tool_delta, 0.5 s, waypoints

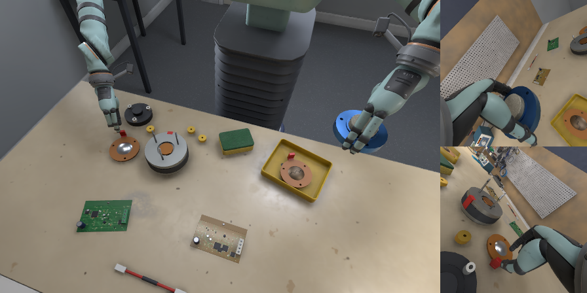R -289 548 451, 5 97 -24, 20 -25 -95, 12, tips 13 22 105, 13 57 106, 5 36 62. L 255 330 270, -1 100 -1, 63 2 78, 81, tips 12 9 104, 17 -89 104, 3 -87 106. Base. Camera 1353, 1 82 57, 100 -2 0

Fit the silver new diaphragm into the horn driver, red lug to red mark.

R503494530500500501500t500500500i500500500m500500500 L500500500500500500489t500466502i499522504m501513501 B500500500
